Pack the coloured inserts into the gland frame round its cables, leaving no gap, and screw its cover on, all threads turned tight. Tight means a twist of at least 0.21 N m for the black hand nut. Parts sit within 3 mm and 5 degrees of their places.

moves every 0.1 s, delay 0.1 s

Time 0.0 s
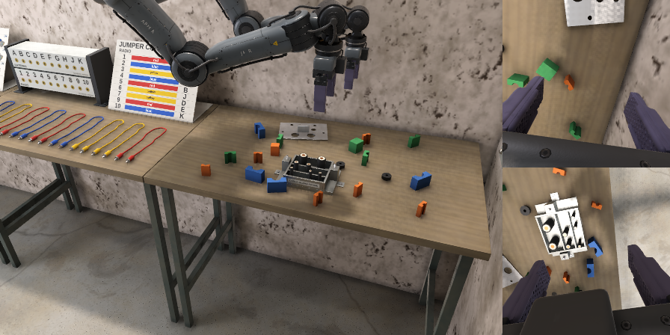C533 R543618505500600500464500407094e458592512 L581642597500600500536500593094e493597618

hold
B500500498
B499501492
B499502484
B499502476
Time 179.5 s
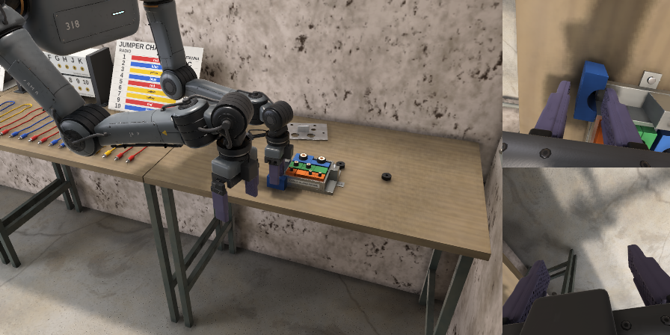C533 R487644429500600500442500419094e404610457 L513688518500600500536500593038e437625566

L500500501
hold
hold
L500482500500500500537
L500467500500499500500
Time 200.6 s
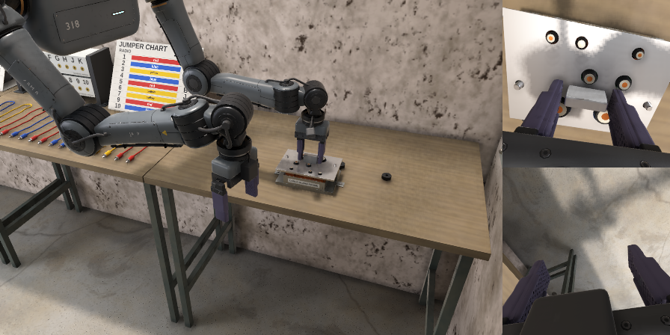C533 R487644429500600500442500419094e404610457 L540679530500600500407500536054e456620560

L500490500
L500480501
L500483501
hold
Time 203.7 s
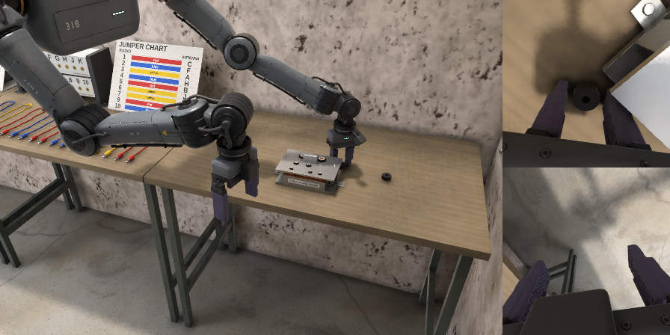C533 R487644429500600500442500419094e404610457 L567694544500600500403500477041e488598554

L500500500500500500465
hold
hold
L500497500
L500483500
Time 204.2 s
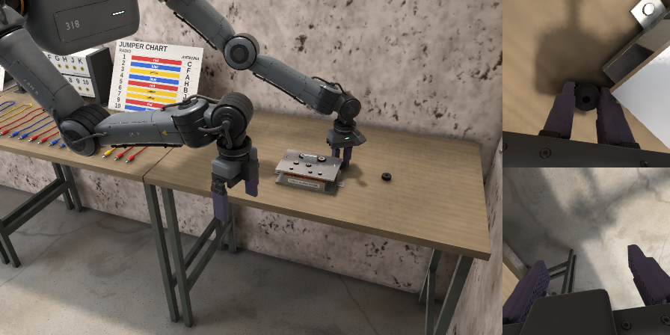C533 R487644429500600500442500419094e404610457 L567694544500600500403500477028e488598554

L499467500501498500500
L498455500501491501500
L495451499500483501500e488512505
L478464496500476500500
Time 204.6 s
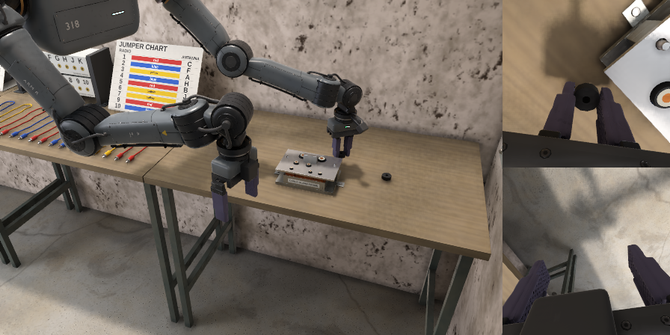C533 R487644429500600500442500419094e404610457 L567681545500600500404500471028e483603553

L459482493500471501500
L455495490500469501500
L463499492500468501500
L467500494500468501500
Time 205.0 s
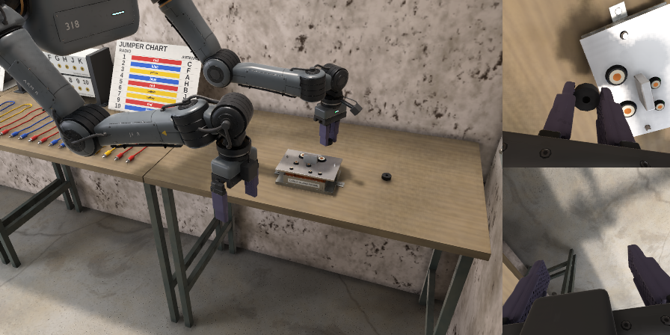C533 R487644429500600500442500419094e404610457 L553670543501600500424501435028e472613559

L467501495500468501500e481511522
L467502495500468501500e477512523
L467501495500468500500e478511523
L468500494500468500500e478509523
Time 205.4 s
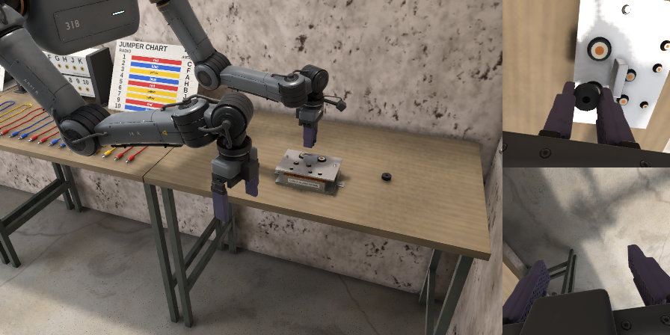C533 R487644429500600500442500419094e404610457 L538670541500600500463500407028e463618569

L468500494500470501500e479507520
L473501496500475501500
L481502497500481500500
L491511498499489500500e486505494
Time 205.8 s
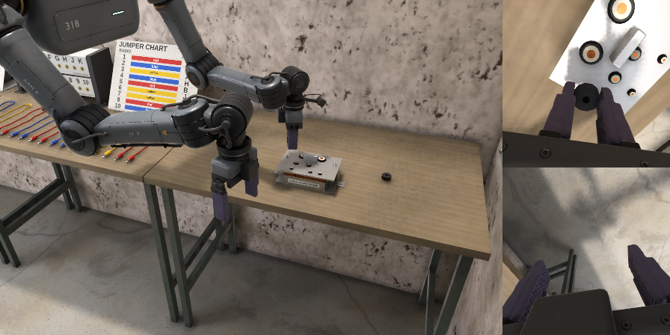C533 R487644429500600500442500419094e404610457 L525670539500600500506500400028e455621579

L498519499e484507480
L499515499500500500500e490504485
hold
hold
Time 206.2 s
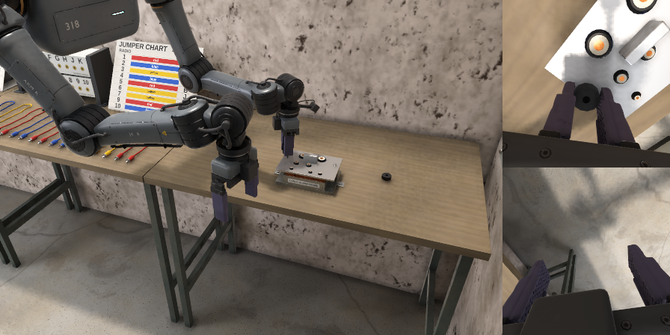C533 R487644429500600500442500419094e404610457 L522676538500600500516500401028e450623574

hold
L500501500
L500503500
L499505499
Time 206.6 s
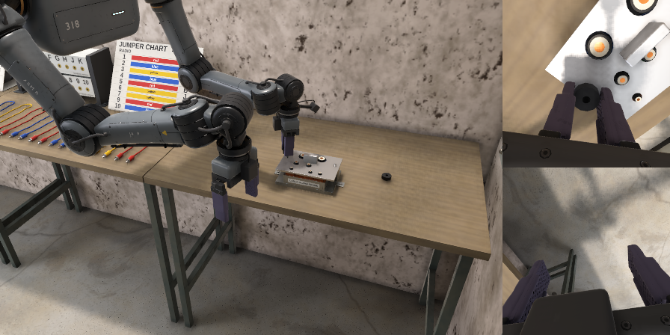C533 R487644429500600500442500419094e404610457 L522676539500600500516500401028e450623574

hold
L500500500500503500500
L500499500500519500500
L500501500500537500500
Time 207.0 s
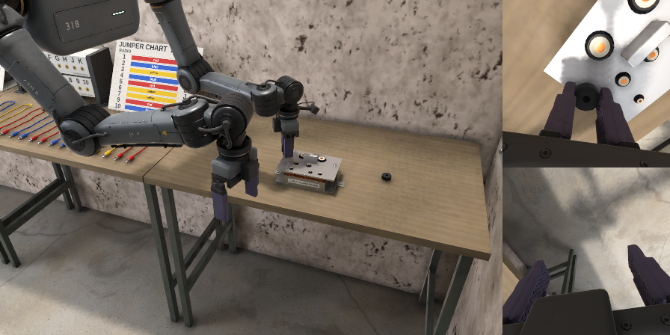C533 R487644429500600500442500419094e404610457 L522677539500600500514500401027e449623573

L500502500500544500500
L500502500500545500500
L500502500500545500500
L500501499500545500500
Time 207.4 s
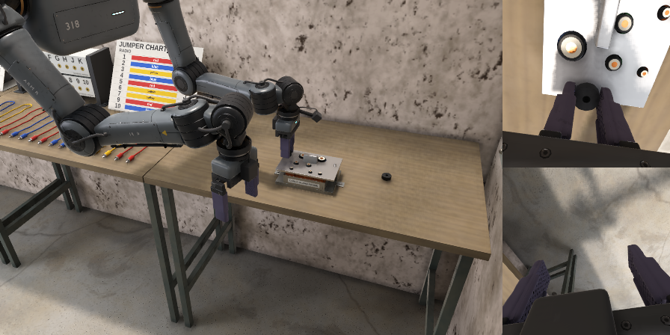C533 R487644429500600500442500419094e404610457 L522678539500600500453500412027e445624572

L500501499500545500500
L500501499500545500500
L500501499500545500500
L500502499500545500500
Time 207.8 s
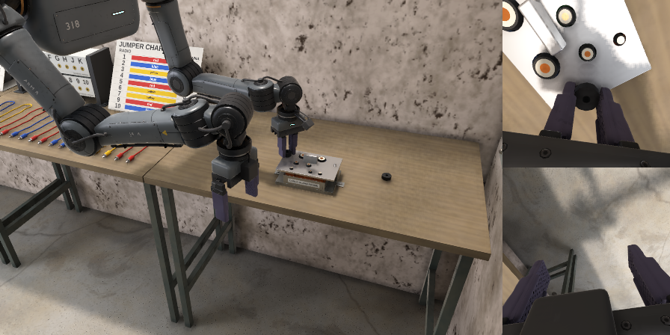C533 R487644429500600500442500419094e404610457 L522678539500600500408500462027e441625572

L500502499500545500500
L500501499500545500500
L500501499500545500500
L499501499500545500500
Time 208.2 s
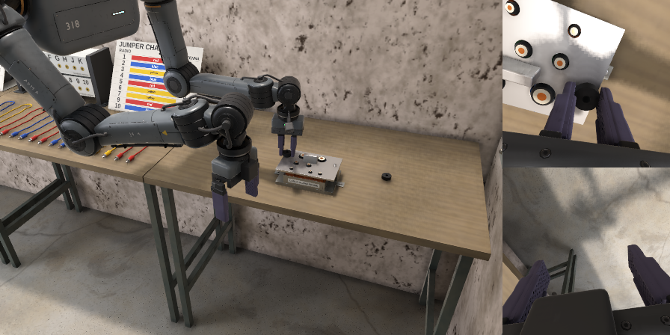C533 R487644429500600500442500419094e404610457 L522678539500600500405500530027e438625571

L499502499500546500500
L499502499500546500500
L499501499500545500500
L499502499500545500500
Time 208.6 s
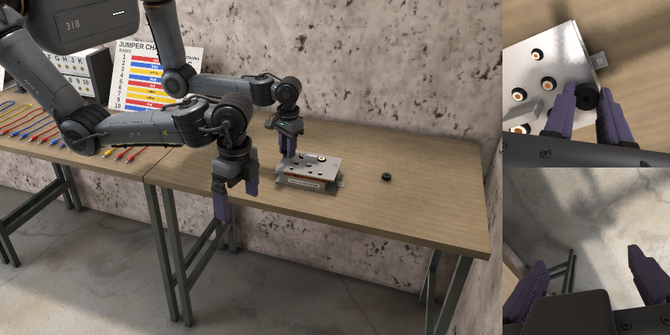C533 R488644429500600500442500419094e404610457 L522678539500600500447500585027e437625569

L499502499500545500500
L499501499500545500500
L499502500500545500500
L499502500500545500500
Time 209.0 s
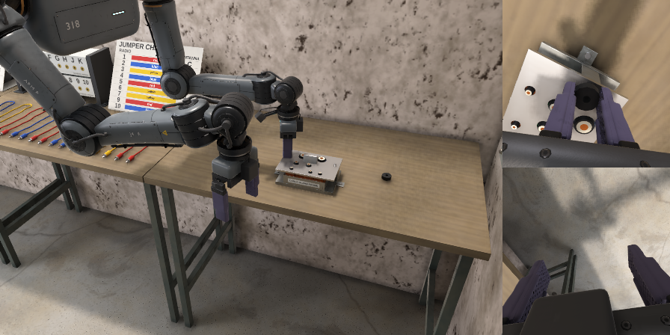C533 R488644429500600500442500419094e404610457 L522678539500600500514500599027e437625567

L499502500500545500500
L499501500500545500500
L499501500500545500500
L499502500500545500500
